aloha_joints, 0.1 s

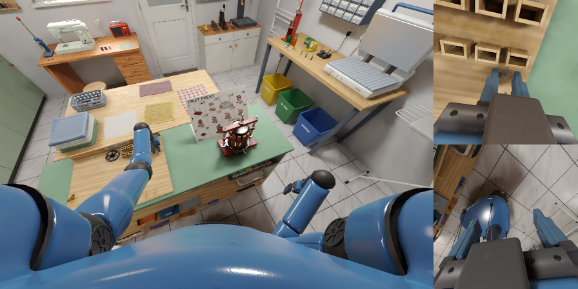R joints 40 -9 121 0 -112 -20, 300 -400 950, 0 0 -100, -34 -94 0, 94. L joints 20 37 45 0 -82 2, 600 409 880, 0 0 -100, 38 -92 0, 26. Torso joints 790. Base. Camera 101 1 1704, 56 1 -83, 1 -100 0
[0.357, 0.643, 0.783, 0.002, -1.428, 0.033, 0.27, 0.697, -0.160, 2.111, 0.000, -1.953, -0.348, 1.00, 0.790, 0.000, 0.000, 0.000]

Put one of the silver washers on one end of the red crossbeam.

[0.356, 0.656, 0.728, 0.001, -1.386, 0.034, 0.27, 0.697, -0.160, 2.111, 0.000, -1.953, -0.348, 1.00, 0.790, 0.000, 0.000, 0.000]
